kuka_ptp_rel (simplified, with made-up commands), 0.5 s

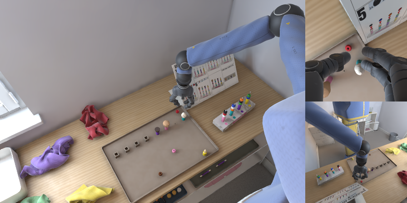R joints 91 50 -123 96 -57 -8 -92, 751 -423 95, 7 -5 -100, -69 -73 -1, 21, tips 0 -22 176, 15 21 178, -15 21 178. Torso joints 875. Base. Camera 133 215 1258, 50 -36 -79, -64 -77 -6

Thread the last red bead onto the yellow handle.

PTP_REL {A1 -1.07, A2 -3.18, A3 -0.81, A4 -2.59, A5 1.74, A6 0.25, A7 -4.63}
GRIP(20.8)
